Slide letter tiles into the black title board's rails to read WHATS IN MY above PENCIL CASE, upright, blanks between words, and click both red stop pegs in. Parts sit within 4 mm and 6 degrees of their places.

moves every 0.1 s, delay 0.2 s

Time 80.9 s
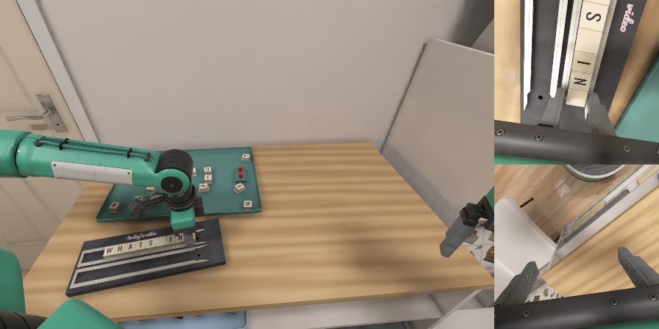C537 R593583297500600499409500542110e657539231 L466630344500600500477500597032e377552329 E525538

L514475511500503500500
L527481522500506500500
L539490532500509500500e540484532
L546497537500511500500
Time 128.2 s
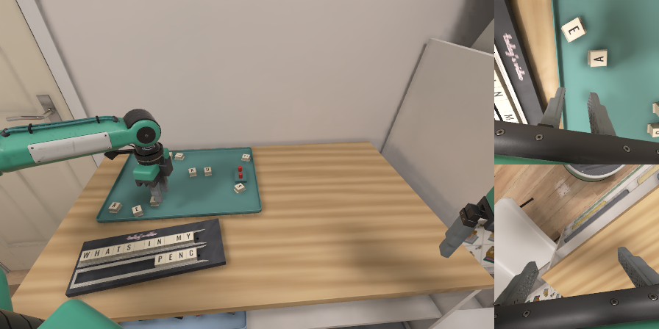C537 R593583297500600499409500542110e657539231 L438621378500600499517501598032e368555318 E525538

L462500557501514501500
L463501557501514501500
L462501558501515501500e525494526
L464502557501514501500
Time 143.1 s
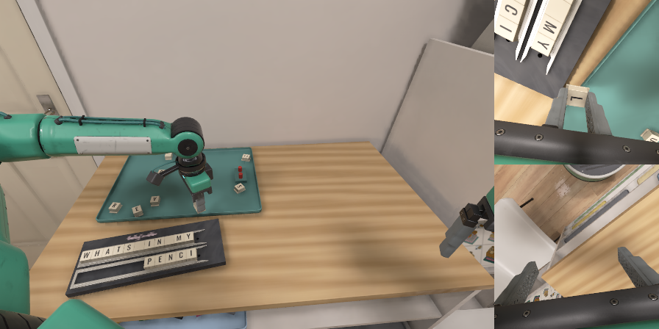C537 R593583297500600499409500542110e657539231 L472621356500600501455499589025e385550335 E525538

L518504457499513500500
L511503474499508500500
hold
L501500497
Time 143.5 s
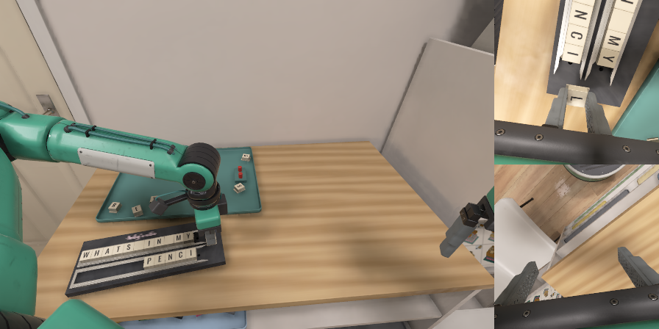C537 R593583297500600499409500542110e657539231 L481623336499600501476499597025e391549340 E525538

hold
hold
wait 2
L500500499
hold
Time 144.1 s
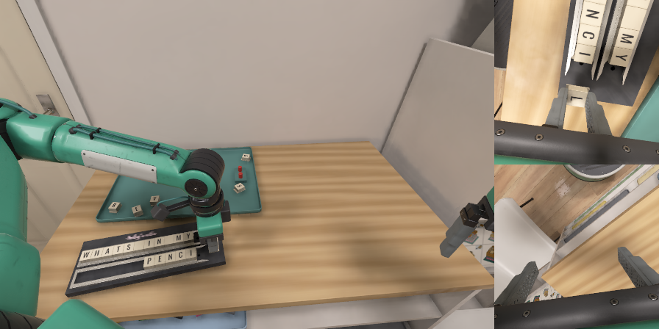C537 R593583297500600499409500542110e657539231 L482623335500600500477500597025e392550340 E525538

hold
hold
L499507500
L498515499
L496517499
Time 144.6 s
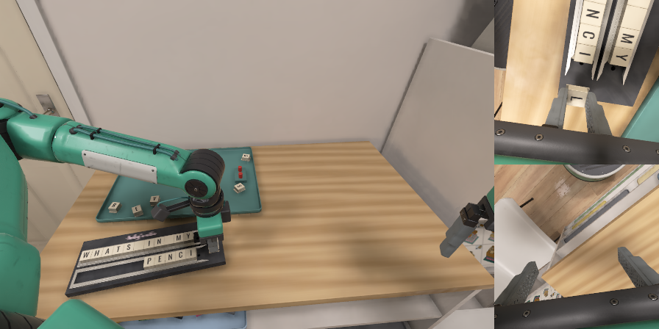C537 R593583297500600499409500542110e657539231 L482624335500600500477500597025e392550341 E525538

L494513498
L491508497
L487504496e487500492
L481503495
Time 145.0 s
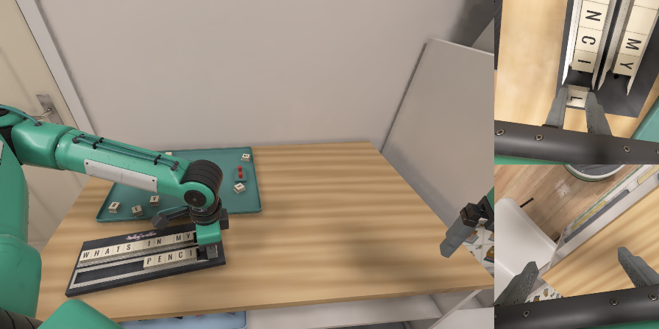C537 R593583297500600499409500542110e657539230 L480630334500600500477500597025e390553340 E525538

L477502494
L476502494
L478501495
L486501497500500500500
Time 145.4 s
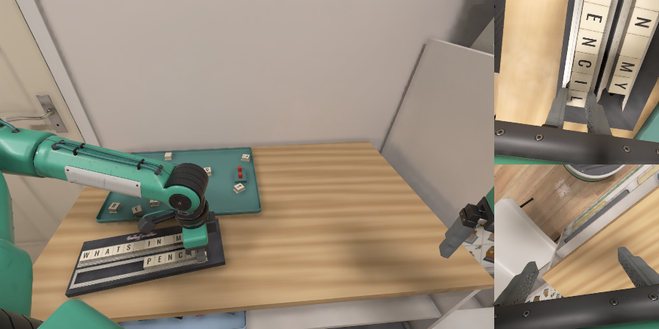C537 R593583297500600499409500542110e657539231 L472630332500600500477500597025e382554333 E525538

hold
hold
hold
L500499499
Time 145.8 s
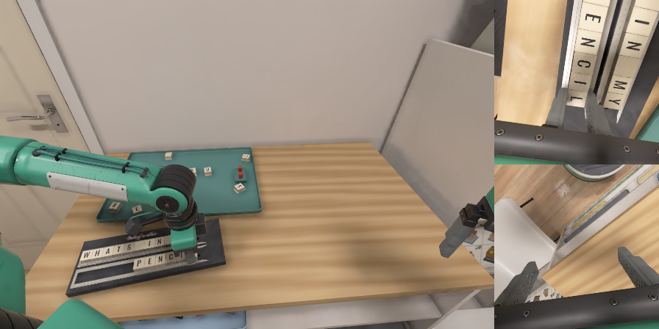C537 R593583297500600499409500542110e657539231 L469630332500600500477500597025e378555330 E525538

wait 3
L500499500500500500510
L500499500500500500505
hold
hold
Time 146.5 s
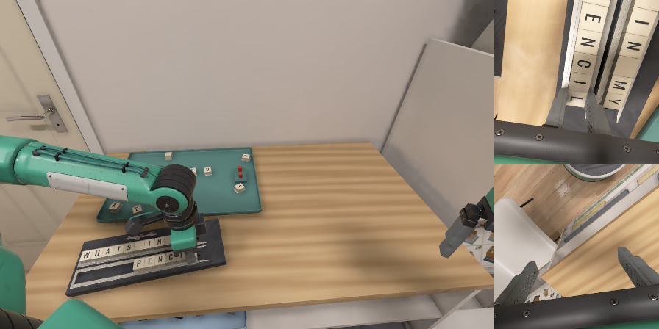C537 R593583297500600499409500542110e657539231 L469630332500600500477500597034e378555330 E525538

L500497498
L500490498
L498483502500499500500
L494477511500496500500
